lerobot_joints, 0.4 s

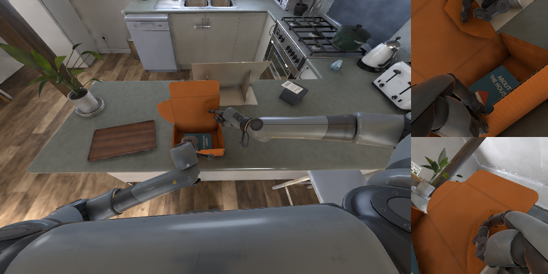R joints 55 74 -85 120 131 23 -56, 547 -99 126, 46 41 -79, 58 53 61, 0, tips 35 78 94, 30 110 121, 6 41 64, -13 38 60. L joints 14 34 -64 124 -9 -85 73, 416 32 66, 1 -1 -100, -100 1 -1, 0, tips 16 -41 123, 24 -54 124, 6 -55 124, -13 -55 121. Torso joints 811. Base. Head -4 57. Camera 118 -4 652, 54 -4 -84, -7 -100 0
{"right_j1.pos": 54.6, "right_j2.pos": 73.7, "right_j3.pos": -85.4, "right_j4.pos": 120.3, "right_j5.pos": 131.4, "right_j6.pos": 23.1, "right_j7.pos": -55.6, "right_grip.pos": 0, "right_thumb_x.pos": 35.4, "right_thumb_y.pos": 77.5, "right_thumb_z.pos": 94.4, "right_index_x.pos": 29.5, "right_index_y.pos": 110.3, "right_index_z.pos": 120.7, "right_middle_x.pos": 5.6, "right_middle_y.pos": 40.6, "right_middle_z.pos": 64.4, "right_ring_x.pos": -13.0, "right_ring_y.pos": 37.7, "right_ring_z.pos": 59.7, "left_j1.pos": 13.8, "left_j2.pos": 33.7, "left_j3.pos": -64.1, "left_j4.pos": 123.6, "left_j5.pos": -9.0, "left_j6.pos": -85.2, "left_j7.pos": 72.9, "left_grip.pos": 0, "left_thumb_x.pos": 16.3, "left_thumb_y.pos": -41.5, "left_thumb_z.pos": 123.2, "left_index_x.pos": 24.1, "left_index_y.pos": -54.2, "left_index_z.pos": 124.2, "left_middle_x.pos": 5.6, "left_middle_y.pos": -54.7, "left_middle_z.pos": 124.1, "left_ring_x.pos": -13.3, "left_ring_y.pos": -54.6, "left_ring_z.pos": 120.6, "t1.pos": 810.7, "forward.pos": 0.0, "left.pos": 0.0, "turn_left.pos": 0.0, "pan.pos": -3.7, "tilt.pos": 57.3}

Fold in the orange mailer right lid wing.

{"right_j1.pos": 54.6, "right_j2.pos": 76.9, "right_j3.pos": -85.5, "right_j4.pos": 122.6, "right_j5.pos": 130.0, "right_j6.pos": 19.6, "right_j7.pos": -54.5, "right_grip.pos": 0, "right_thumb_x.pos": 35.3, "right_thumb_y.pos": 77.5, "right_thumb_z.pos": 94.4, "right_index_x.pos": 29.6, "right_index_y.pos": 111.2, "right_index_z.pos": 120.0, "right_middle_x.pos": 5.6, "right_middle_y.pos": 40.2, "right_middle_z.pos": 64.4, "right_ring_x.pos": -13.4, "right_ring_y.pos": 36.9, "right_ring_z.pos": 60.4, "left_j1.pos": 13.7, "left_j2.pos": 33.5, "left_j3.pos": -64.4, "left_j4.pos": 122.9, "left_j5.pos": -9.0, "left_j6.pos": -84.9, "left_j7.pos": 73.1, "left_grip.pos": 0, "left_thumb_x.pos": 24.9, "left_thumb_y.pos": -79.5, "left_thumb_z.pos": 101.2, "left_index_x.pos": 22.1, "left_index_y.pos": -33.1, "left_index_z.pos": 113.2, "left_middle_x.pos": 5.6, "left_middle_y.pos": -43.7, "left_middle_z.pos": 118.1, "left_ring_x.pos": -13.2, "left_ring_y.pos": -48.4, "left_ring_z.pos": 118.0, "t1.pos": 810.5, "forward.pos": 0.1, "left.pos": 0.0, "turn_left.pos": 0.0, "pan.pos": -3.7, "tilt.pos": 57.3}
